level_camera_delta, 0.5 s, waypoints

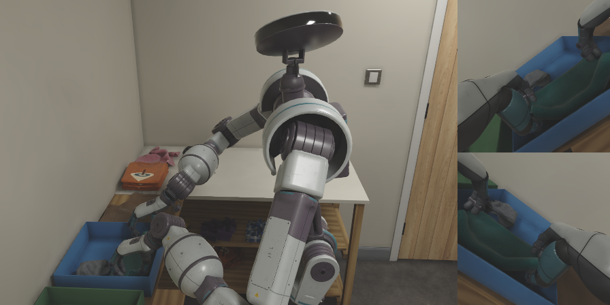R -326 952 1366, -14 99 1, -99 -14 -3, 42, tips 21 27 153, 30 90 154, 6 89 154. L -333 953 1150, -13 99 1, 98 13 -11, 43, tips 21 -26 153, 30 -89 154, 6 -89 154. Base. Camera 1815, 0 41 91, 100 0 0

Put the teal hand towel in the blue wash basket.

R507389500499500484499t500499500i500500500m500500500 L508391499499499484501t500500500i500500500m500499500
